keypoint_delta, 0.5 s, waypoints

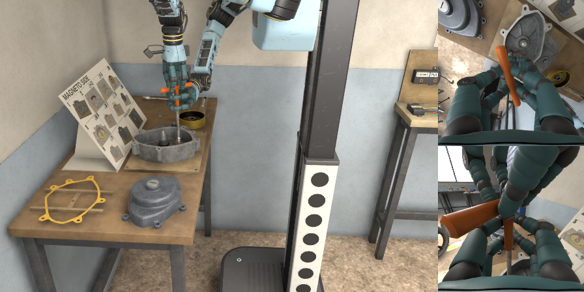R -142 461 1147, -33 0 -94, -94 -1 33, 0, tips 19 -4 130, 19 6 130, -19 5 131, -19 -5 131. L -136 408 1161, 1 100 0, -41 0 91, 8, tips 19 6 129, 19 -19 130, -19 -8 131, -19 16 131. Base. Camera 1520, 0 47 88, 100 0 0

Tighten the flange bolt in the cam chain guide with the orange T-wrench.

R499500501500500499500500499t500515492i500478487m500477486r500524486 L500500499508500495492500507t499481489i500532482m500534475r500465477 B500500500
